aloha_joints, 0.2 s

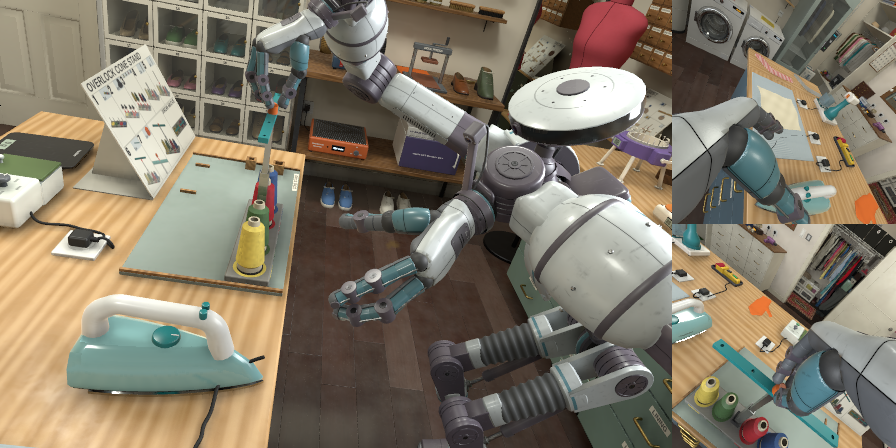R joints 141 25 -62 95 74 -102 54, 748 14 1225, 0 2 -100, 98 18 1, 8, tips 21 42 154, 34 69 155, 9 72 155. L joints 47 99 19 142 -123 93 -15, 602 433 1164, 89 -13 -43, -4 -97 22, 119, tips 21 14 152, 30 -130 154, 6 -130 154. Torso joints 271. Base. Camera 684 951 1523, -9 -85 -51, -98 0 18
[0.815, 1.731, 0.336, 2.473, -2.139, 1.630, -0.260, 1.00, 0.021, 0.014, 0.152, 0.030, -0.130, 0.154, 0.006, -0.130, 0.154, 2.454, 0.441, -1.077, 1.656, 1.287, -1.785, 0.950, 0.07, 0.021, 0.042, 0.154, 0.034, 0.069, 0.155, 0.009, 0.072, 0.155, 0.271, 0.000, 0.000, 0.000]

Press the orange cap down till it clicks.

[0.814, 1.731, 0.336, 2.473, -2.140, 1.629, -0.260, 1.00, 0.021, 0.013, 0.152, 0.030, -0.130, 0.154, 0.006, -0.130, 0.154, 2.453, 0.441, -1.078, 1.657, 1.287, -1.785, 0.950, 0.23, 0.021, 0.034, 0.153, 0.033, 0.085, 0.155, 0.009, 0.084, 0.154, 0.271, 0.000, 0.000, 0.000]
